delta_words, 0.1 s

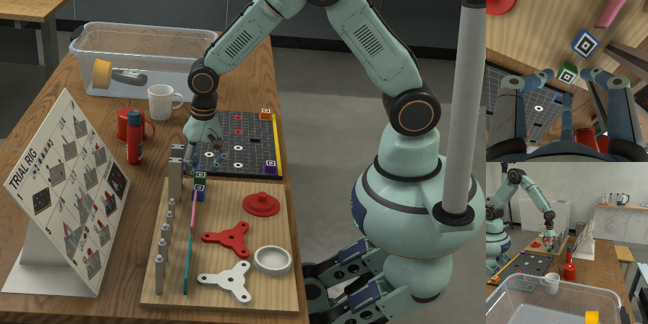R -46 790 1256, 1 100 0, -100 1 5, 48, tips 0 -32 146, 28 16 146, -27 16 146. Base. Camera 862, 4 52 85, 100 -8 0

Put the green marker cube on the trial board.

R down 3 tipaway 0 close 1t500500500i500500500m500500500 B500500500
